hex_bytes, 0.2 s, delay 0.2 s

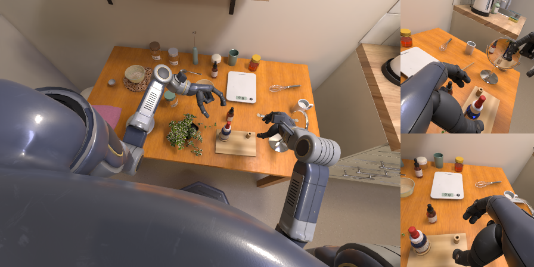R 235 545 267, -39 90 21, 50 2 86, 55, tips 15 11 124, 24 82 125, 7 82 125, -10 41 66, -22 39 59. L 59 562 359, 51 62 -60, -76 0 -65, 70, tips 15 -4 124, 24 -90 125, 7 -89 125, -10 -40 66, -22 -39 59. Base. Head 22 66. Camera 782, 0 91 41, 100 0 0

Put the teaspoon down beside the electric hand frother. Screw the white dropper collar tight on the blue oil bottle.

7C580D7B67F78507DB6B28008008008008008008008008008008008008008008008248247C98467DF7C642A800800800800800800800800800800800800800800800800800800800800
